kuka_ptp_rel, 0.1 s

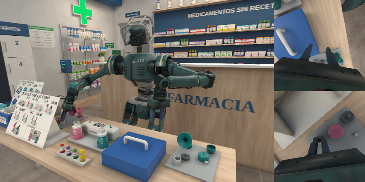R joints 14 64 -30 106 -140 69 58, 458 -422 55, 40 -19 -90, -44 -90 0, 14. L joints 64 67 -65 107 -90 93 -85, 409 308 174, -8 -15 -99, -84 54 -1, 46. Torso joints 440. Base. Camera 1165 629 522, -84 -49 -23, -50 87 -2

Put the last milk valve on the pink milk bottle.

R: GRIP(0.0)
L: PTP_REL {A1 -1.38, A2 3.70, A3 -0.20, A4 1.20, A5 -1.01, A6 -1.31, A7 -10.45}
